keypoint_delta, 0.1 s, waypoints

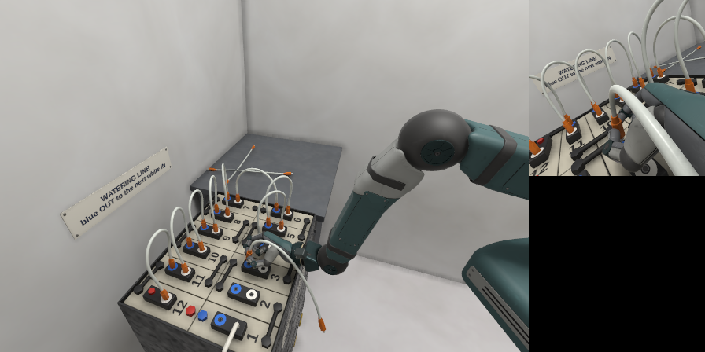R -58 564 463, -88 39 -26, -33 -12 94, 2, tips 18 34 106, 19 57 107, 7 46 63. Base. Camera 1479, 0 54 84, 100 1 0

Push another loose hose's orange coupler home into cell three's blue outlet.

R500500500499502504502503495t501518491i504482486m500500499 B500500500
